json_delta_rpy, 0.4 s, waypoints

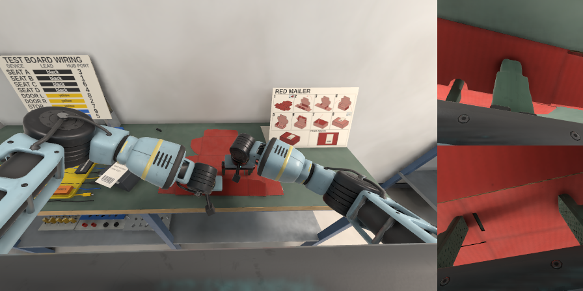R 503 -91 16, 20 0 -98, 2 100 0, 104. L 420 35 38, 40 -1 -91, 2 100 0, 0. Base. Head -1 45. Camera 100 -1 589, 71 -2 -70, -2 -100 0

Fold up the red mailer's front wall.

{"right": {"position": {"x": -2.6, "y": -1.3, "z": -15.0}, "rotation": {"roll": 0.4, "pitch": 0.8, "yaw": 0.4}, "grip": 0.95}, "left": {"position": {"x": 7.9, "y": -0.4, "z": -11.0}, "rotation": {"roll": 0.0, "pitch": 2.9, "yaw": 0.5}}, "base": {"forward": -0.1, "left": 0.2, "turn_left": 0.0}, "head": {"pan": -0.1, "tilt": 0.0}}
